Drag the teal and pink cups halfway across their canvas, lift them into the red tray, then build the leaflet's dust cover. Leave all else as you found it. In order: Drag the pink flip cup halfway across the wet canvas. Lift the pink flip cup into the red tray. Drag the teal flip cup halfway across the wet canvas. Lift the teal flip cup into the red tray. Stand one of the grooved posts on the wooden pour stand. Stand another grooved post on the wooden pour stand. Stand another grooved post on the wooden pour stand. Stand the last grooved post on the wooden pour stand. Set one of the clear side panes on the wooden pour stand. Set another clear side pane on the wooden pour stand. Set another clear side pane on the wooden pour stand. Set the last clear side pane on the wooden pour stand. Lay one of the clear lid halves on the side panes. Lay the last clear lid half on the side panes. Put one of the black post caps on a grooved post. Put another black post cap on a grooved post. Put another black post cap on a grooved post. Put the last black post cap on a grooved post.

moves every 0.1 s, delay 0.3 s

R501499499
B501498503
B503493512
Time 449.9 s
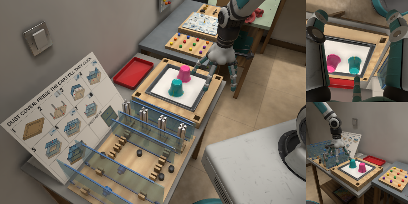C547 R565650424500600500405500468158t500410647i585472647m553573647r447573647l415472647e580511358

B506485524
B509477536
B512471547
B515466556
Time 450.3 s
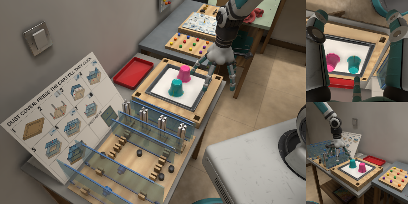C547 R562650425500600500407500463158t500410647i585472647m553573647r447573647l415472647e581511359

B518461564
B520457571
B521454576
B522453579
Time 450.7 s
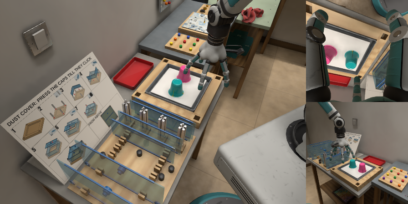C547 R554650428500600500413500450158t500410647i585472647m553573647r447573647l415472647e582511367

B522453579
B522453578
B521455574
B519458570
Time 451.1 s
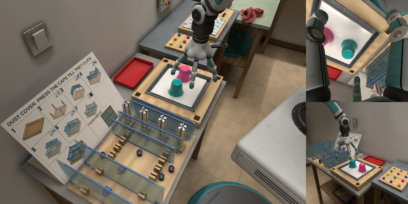C547 R540650431500600500427500431158t500410647i585472647m553573647r447573647l415472647e582511377

B517463563
B515467554
B512473544
B508480533
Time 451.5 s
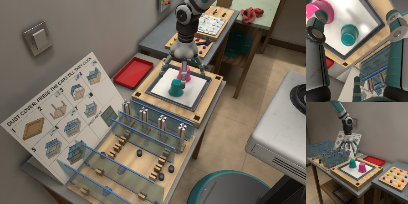C547 R526650431500600500445500417158t500410647i585472647m553573647r447573647l415472647e579511387

B505487522
hold
hold
hold
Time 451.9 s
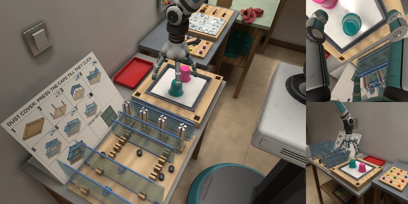C547 R521650430500600500452500412158t500410647i585472647m553573647r447573647l415472647e578511392

hold
hold
hold
R502500502t500503500i497501500m498498500r502498500l503501500
